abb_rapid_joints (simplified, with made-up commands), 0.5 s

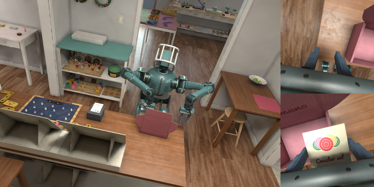R joints 124 22 -113 84 -69 79 -120, 533 -95 118, 22 -1 -98, -7 -100 0, 99. L joints 128 38 -117 87 -67 83 -140, 528 218 139, 18 -1 -98, -3 -100 0, 40. Torso joints 242. Base. Camera 1759 -165 1233, -80 0 -59, -12 98 16
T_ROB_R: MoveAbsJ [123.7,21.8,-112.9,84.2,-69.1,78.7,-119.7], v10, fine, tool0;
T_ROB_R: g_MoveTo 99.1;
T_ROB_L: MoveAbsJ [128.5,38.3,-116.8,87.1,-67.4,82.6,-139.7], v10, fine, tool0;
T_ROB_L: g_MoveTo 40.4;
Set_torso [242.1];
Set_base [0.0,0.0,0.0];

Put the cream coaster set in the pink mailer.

T_ROB_R: MoveAbsJ [121.1,7.4,-110.9,74.0,-69.0,77.4,-116.1], v200, fine, tool0;
T_ROB_R: g_MoveTo 89.4;
T_ROB_L: MoveAbsJ [128.5,38.2,-116.8,87.0,-67.4,82.7,-139.6], v10, fine, tool0;
